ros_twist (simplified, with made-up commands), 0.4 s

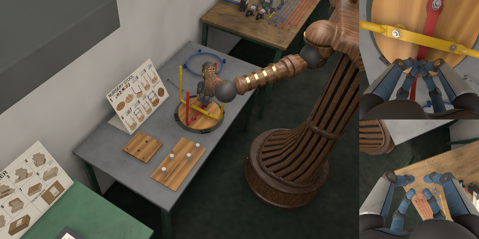R 540 -487 388, 0 0 -100, 43 -90 0, 40, tips 0 -30 179, 30 0 179, 0 30 179, -29 0 178. L 610 276 63, -1 -1 -100, 54 84 -1, 6, tips 0 12 179, 13 0 179, 0 -13 179, -13 0 180. Base. Camera -42 1617 1579, 35 -55 -75, -84 -54 1

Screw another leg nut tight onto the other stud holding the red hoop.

right_twist: {linear: {x: 0.000, y: 0.000, z: 0.000}, angular: {x: 0.00, y: 0.00, z: 0.00}}
right_gripper: {position: 0.040}
right_thumb: {thumb_x: 0.000, thumb_y: 0.000, thumb_z: 0.000}
right_index: {index_x: 0.000, index_y: 0.000, index_z: 0.000}
right_middle: {middle_x: 0.000, middle_y: 0.000, middle_z: 0.000}
right_ring: {ring_x: 0.000, ring_y: 0.000, ring_z: 0.000}
left_twist: {linear: {x: 0.001, y: 0.001, z: 0.000}, angular: {x: 0.02, y: 0.00, z: 1.89}}
left_gripper: {position: 0.005}
left_thumb: {thumb_x: 0.000, thumb_y: 0.000, thumb_z: 0.000}
left_index: {index_x: 0.000, index_y: 0.000, index_z: 0.000}
left_middle: {middle_x: 0.000, middle_y: 0.000, middle_z: 0.000}
left_ring: {ring_x: 0.000, ring_y: 0.000, ring_z: 0.000}
cmd_vel: {linear: {x: 0.000, y: 0.000}, angular: {z: 0.000}}
